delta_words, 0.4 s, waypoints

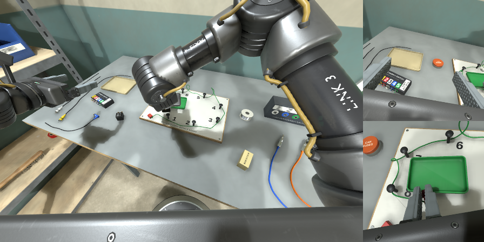R -63 379 419, -4 74 68, 100 0 5, 7. L -358 236 371, 23 29 93, 96 6 -26, 110. Base. Camera 422, 0 77 63, 100 0 0

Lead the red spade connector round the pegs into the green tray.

R right 29 down 1 away 40 tipnear 8 cw 9 close 3 L right 0 B500500500
